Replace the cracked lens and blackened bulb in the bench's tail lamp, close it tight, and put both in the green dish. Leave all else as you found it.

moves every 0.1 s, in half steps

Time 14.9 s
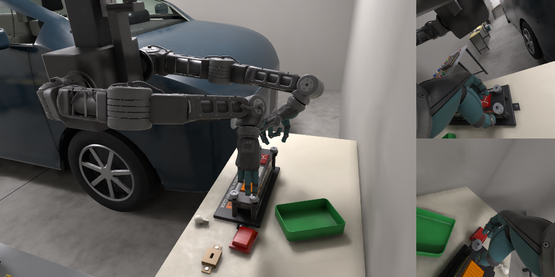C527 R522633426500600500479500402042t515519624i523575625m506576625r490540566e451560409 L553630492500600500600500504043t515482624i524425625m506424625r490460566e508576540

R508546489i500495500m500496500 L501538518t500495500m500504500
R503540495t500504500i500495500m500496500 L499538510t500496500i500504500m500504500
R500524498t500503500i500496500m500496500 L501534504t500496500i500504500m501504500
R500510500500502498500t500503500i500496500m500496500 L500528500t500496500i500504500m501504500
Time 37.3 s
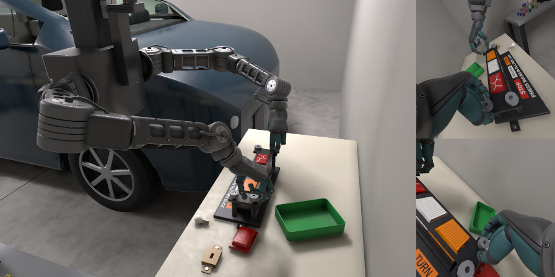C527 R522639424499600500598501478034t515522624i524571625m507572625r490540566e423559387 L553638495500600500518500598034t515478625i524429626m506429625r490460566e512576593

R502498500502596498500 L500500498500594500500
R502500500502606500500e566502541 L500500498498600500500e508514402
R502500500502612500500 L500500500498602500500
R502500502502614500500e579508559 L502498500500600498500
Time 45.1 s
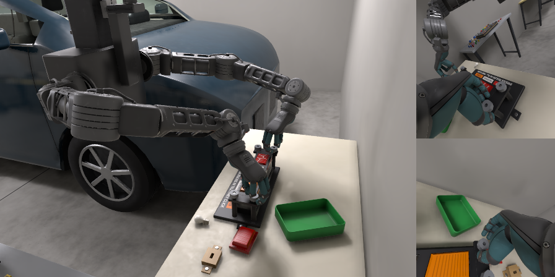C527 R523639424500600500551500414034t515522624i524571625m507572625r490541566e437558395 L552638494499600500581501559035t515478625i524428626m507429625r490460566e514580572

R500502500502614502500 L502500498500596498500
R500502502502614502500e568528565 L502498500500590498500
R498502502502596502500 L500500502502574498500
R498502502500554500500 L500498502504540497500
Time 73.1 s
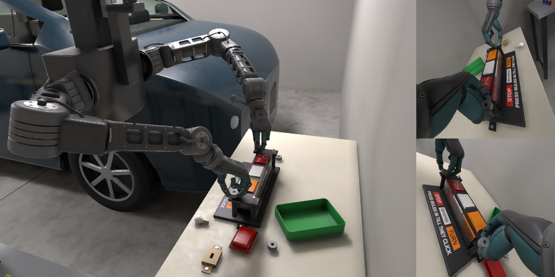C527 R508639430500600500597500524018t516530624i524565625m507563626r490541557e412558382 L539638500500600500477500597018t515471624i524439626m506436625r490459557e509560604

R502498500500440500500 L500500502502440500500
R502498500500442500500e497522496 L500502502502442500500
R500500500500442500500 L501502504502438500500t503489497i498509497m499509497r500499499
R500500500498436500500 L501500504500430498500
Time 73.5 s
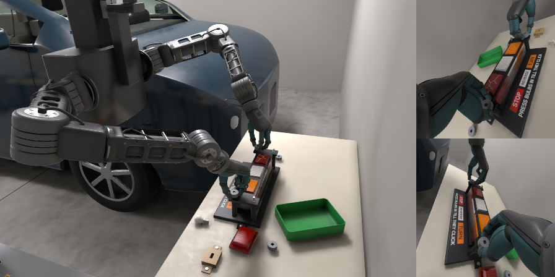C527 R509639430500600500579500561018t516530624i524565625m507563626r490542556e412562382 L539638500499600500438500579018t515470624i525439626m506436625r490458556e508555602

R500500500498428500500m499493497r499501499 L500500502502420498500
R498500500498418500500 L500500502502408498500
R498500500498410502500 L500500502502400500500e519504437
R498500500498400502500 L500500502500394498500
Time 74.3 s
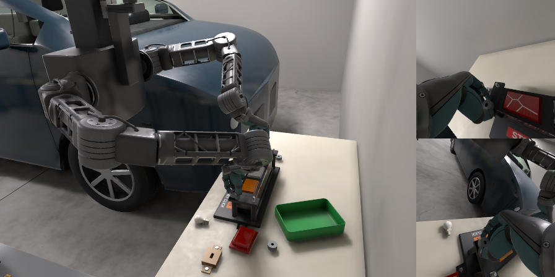C527 R509639430501600501455500589018t515530624i524564625m506562625r489543555e436573394 L539638500500600500415500448018t516472624i524439625m506438625r490457555e514560575

R496500501496402503500e571492561 L496500501502404500500
R496500501498442502500 L496500501502444500500
L496500501502480500500
hold
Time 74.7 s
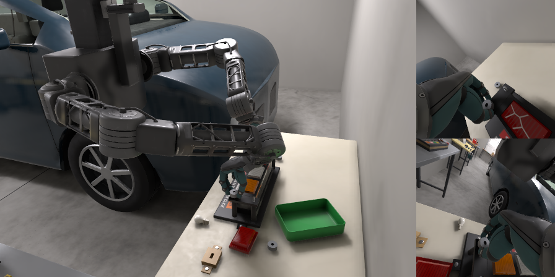C527 R509639430500600500426500568018t514529624i524564625m506562625r489543555e445572402 L539638500500600501439500421018t516472624i524439625m506438625r490457555e514565565

Lt499487496
Rt500509498i499497499m500496498 Lt499492498i499505498m500504498
Rt500502500i500499500m500499500 Lt500498500i500501500m500501500
Rt500498500i500501500m500502500 L498500500498504500500t500502500i500499500m500499500
Rt500497500i500504500m500504500 Lt500504500i500497500m500497500
R498502500500514500500t500494500i500507500m500508500r500499501 L498500500500514500500t500507500i500491500m500493500r500500501e499488510
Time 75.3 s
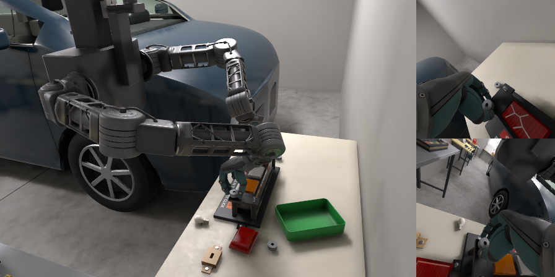C527 R509639430500600500426500568023t514527624i524565625m506564625r489543555e445572402 L539638500500600500438500422023t516474624i525437626m506436625r490457555e514565566

R500502500500552500500t501494500m500508500r500499505e467498470 L500500500500552500500t499506500i500490500m500492500r500501505
R500500498500590500500t501496500i500503500m501505500r501497506 L502500500500590500500t499502500i499492500m500495500r500502507
R500498498502608498500t501499500r501498507e420490435 L500500502500608500500i499498500r500502507
R500500498502610498500r500499505 L498502502500610500500r500501505e493478594
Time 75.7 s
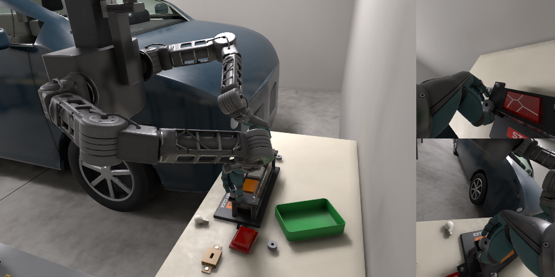C527 R509639430500600499471501596034t515522624i524571625m506572625r490540562e435571393 L539638500500600501407500464036t515478624i524427626m506429625r490459562e514560576

R500498500502610498500r500500504 L498500500498610500500r500500503
R502498500504608497500 L500498500498608500500r500500502e483490595
R500500500504600497500 L500500500500606500500
R500498500502590498500e442464478 L500500500500600500500e480492572
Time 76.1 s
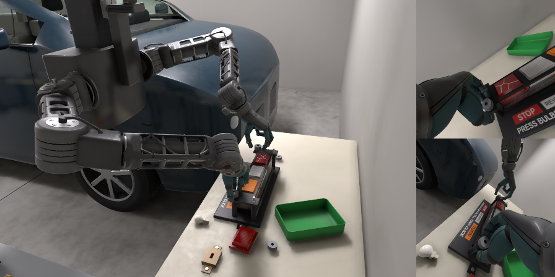C527 R509639430500600499545501589034t515522624i524571625m506572625r490540566e418568384 L538638500500600501408500540035t515478624i524428626m506429625r490460566e511557595

R500498502502580498500 L502498500498590502500
R500496502502572498500 L502498502498580502500
R500498502504564499500 L502500500498570502500
R500498502504560499500e492470501 L502500500500562500500
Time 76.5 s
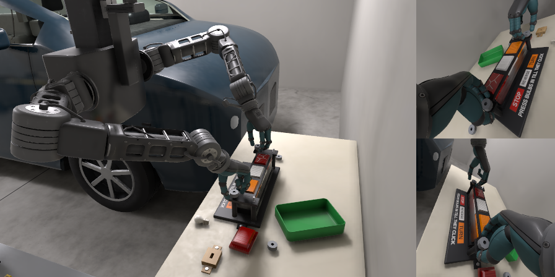C527 R509639430500600500584500555034t515522624i524571625m506572625r490540566e412559382 L538638500500600500446500584035t515478624i524428626m506429625r490460566e508556603

R498500500502558502500e494496499 L502500500500558500500
R498500500500560500500e495514497 L502498498500558500500e501536510
R500500500500564500500 L500500500500562500500e504566512
R502498500500572500500 L498500500500568500500
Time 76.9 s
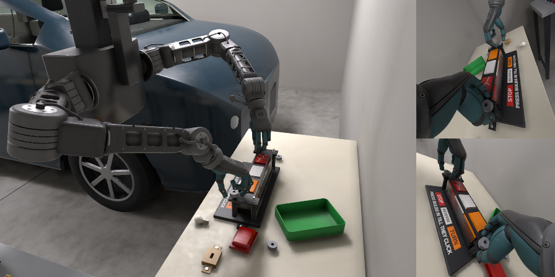C527 R508639430499600500599501515034t515522624i524571625m506572625r490540566e411560382 L539638500500600501485499599035t515478624i524428626m506429625r490460566e509562604

R504500499502580500500 L500500500498576500500
R504500499502590498500e547506516 L500498498498582500500
R502500500502598498500 L500500500500588500500
R502498502500604500500e580502537 L500500500500598500500
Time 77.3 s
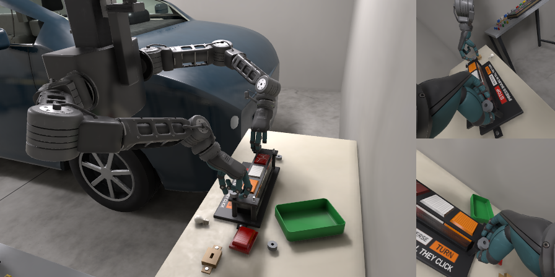C527 R509639430500600501589500454034t515522624i524571625m507572625r490540566e420561385 L539638500500600500541500591035t515478624i524428626m506429625r490460566e511571597

R500502502500610500500 L500502500500606500500
R500500502500612500500e586508552 L500498498500610500500e515512395
R498502500502612502500e583502559 L500498498500610500500
R500500500502610502500 L502500500500610500500e504494386
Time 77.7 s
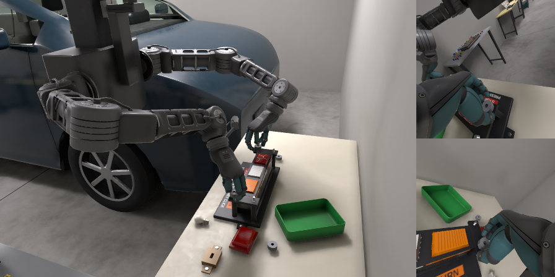C527 R509639430500600500530500405034t515522624i524571625m507572625r490540566e437563395 L538638500500600499593500537035t515478624i524428626m506429625r490460566e515575577

R500500502500590502500 L502502502502590500500
R498502502500550502500 L500500500502550498500
hold
L500500502
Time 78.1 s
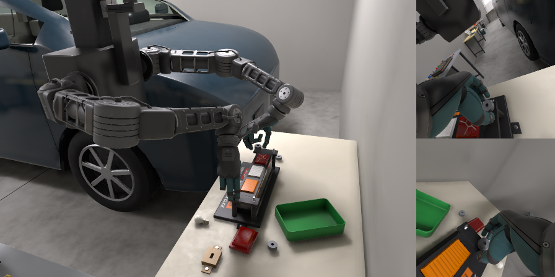C527 R509639430500600500489500401034t515522624i524571625m507572625r490540566e444565401 L538638500500600500600500497035t515478624i524428626m506429625r490460566e515574566

hold
hold
hold
R502498500
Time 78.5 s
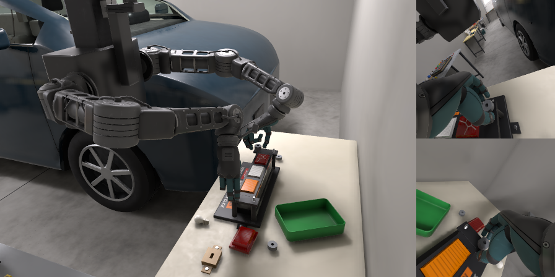C527 R509639430500600500489500401034t515522624i524571625m507572625r490540566e444565401 L539638500500600500600500497035t515478624i524428626m506429625r490460566e515574566

L502500500
hold
hold
hold
R500500500500502500500t500505500i500496501m500495500 Lt500495500i500506500m500505500
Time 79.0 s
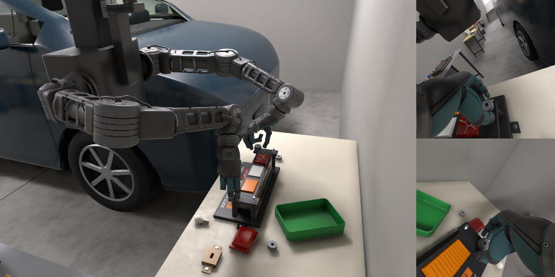C527 R509639430500600500489500401034t515522624i524571625m507571625r490540566e444565401 L539638500500600500600500497034t515478624i524428626m506429625r490460566e514574566

L500500500500502500500
Rt500505500i500495500m500495500 Lt500495500i500507500m500505500
Rt500505500i500493500m500495500 L500500500500500500500t500496500i500507500m500505500
Rt500504500i500494500m500495500 Lt500496500i500507500m500505500
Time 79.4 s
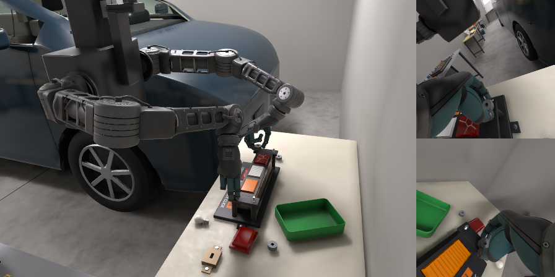C527 R509639430500600500488500401022t515528625i524564626m507565626r490540566e444565401 L539638500500600500600500496022t516473625i524437626m506436626r490460566e514574566

Rt500499500i500494500m500495500 L500500500500500500500t499501500m500505500
Rt500504499i500498499m500498499 Lt500497499i499504499m500501499
R500502500500492500500t501511497i499496498m500496498r500500498 L500500500500492500500t500491498i499505498m500503498r500500499e501494506
R500502502500454500500t501517495i499494497m499495497r500500497 L500500500500454500500t501485496i498508497m500505497r500500497e504494540
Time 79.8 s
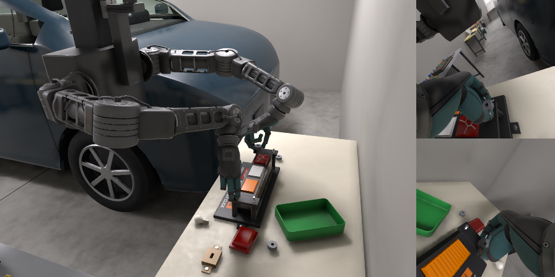C527 R509639430499600500494500400020t516528624i524563626m507563625r490540565e444565401 L539638500500600500600500501020t515472624i524438626m506437625r490460565e515574566

R500500500500414500500 L500500500500416500500t501484496m500506498
R500498500498394498500i499492498m500493497r500500497e434472449 L500500500500394500500r500500497e499498605
R500498498498390498500r500500497 L500500500500390500500r500500497
R500498498498390500500e418484449 L500500500500392500500t503486496e485484605
